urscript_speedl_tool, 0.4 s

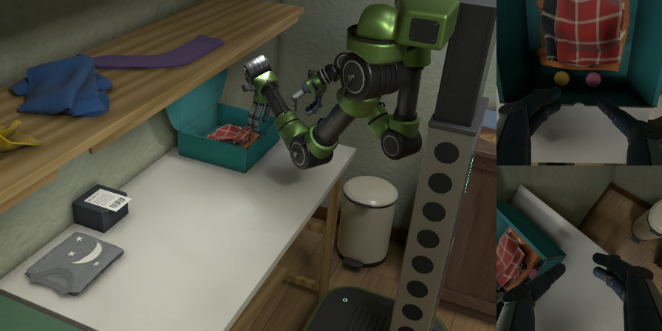R 226 913 2038, -33 92 24, 92 25 30, 40, tips 0 -29 145, 12 28 147, -12 28 147. L 67 910 1908, -9 99 5, 50 0 87, 53, tips 0 36 145, 12 -35 146, -12 -35 147. Base. Camera 1040, 1 49 87, 100 -3 0

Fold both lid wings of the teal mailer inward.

speedl(in_tool([-0.018, -0.068, 0.011, 0.00, 0.00, 0.00]), a=5) # right
rq_move(174) # right
set_thumb([0.000, 0.000, 0.000]) # right
set_index([0.000, 0.000, 0.000]) # right
set_middle([0.000, 0.000, 0.000]) # right
speedl(in_tool([0.037, -0.061, 0.003, 0.00, 0.00, 0.00]), a=5) # left
rq_move(147) # left
set_thumb([0.000, 0.000, 0.000]) # left
set_index([0.000, 0.000, 0.000]) # left
set_middle([0.000, 0.000, 0.000]) # left
set_base([-0.043, -0.062, 0.003])
